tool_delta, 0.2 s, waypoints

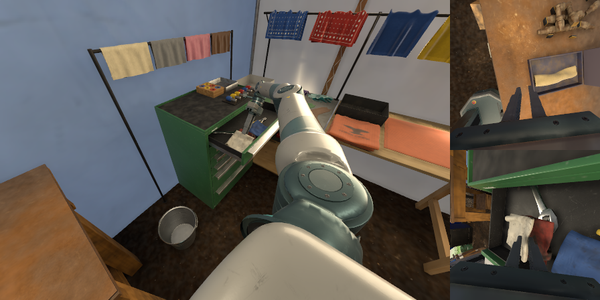R 118 535 744, -35 82 -46, 50 58 64, 18. L -637 371 -257, -16 98 13, -77 -21 60, 20. Base. Head -52 42. Camera 592, 0 67 74, 100 0 0

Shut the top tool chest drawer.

R499498469480500500500 L501500501500500500500 B500499500 E505500
